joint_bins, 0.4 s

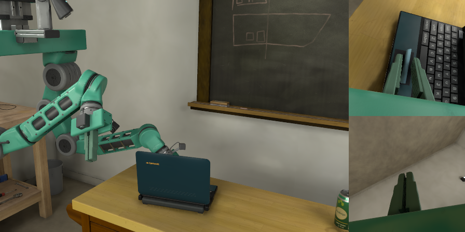R joints -28 -12 87 51 80 142 -143, 505 -145 277, 42 -52 -74, 91 18 39, 2. L joints 10 -22 39 90 157 77 -20, 546 333 28, 66 13 -74, 19 -98 0, 19. Torso joints 564. Base. Camera 1120 -774 634, -48 84 -26, 87 50 1

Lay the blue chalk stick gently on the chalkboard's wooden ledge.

128 128 128 128 128 128 128 15 128 128 127 128 129 127 128 22 128 128 128 128
